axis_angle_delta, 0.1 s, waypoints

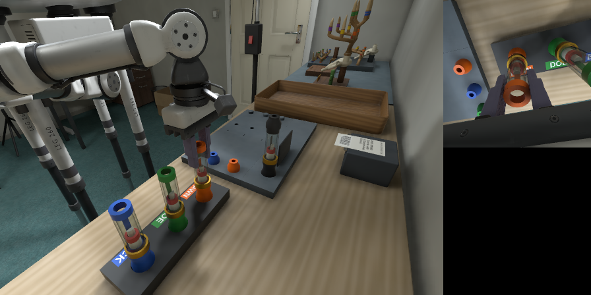R 698 -64 140, 1 0 -100, 3 -100 0, 30. Camera 947 -325 387, -50 68 -54, 82 57 -4

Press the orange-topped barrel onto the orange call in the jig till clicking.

position: 0.0 0.0 -1.0; rotation: -0.08 0.97 0.24 0.4; gripper: 1.7
